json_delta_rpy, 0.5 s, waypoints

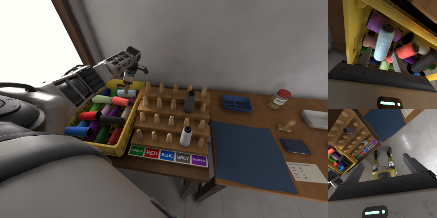R 396 -73 571, 0 0 -100, 0 -100 0, 110. L 472 552 113, -21 27 -94, -78 -62 0, 56. Base. Head 34 48. Camera 105 44 585, 56 37 -74, 56 -83 0

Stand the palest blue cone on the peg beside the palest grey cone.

{"right": {"position": {"x": 0.0, "y": 0.0, "z": 0.2}}, "left": {"position": {"x": -2.6, "y": 2.5, "z": -39.7}, "rotation": {"roll": -0.2, "pitch": -0.2, "yaw": 0.2}, "grip": 0.52}, "head": {"pan": -0.1, "tilt": 0.0}}
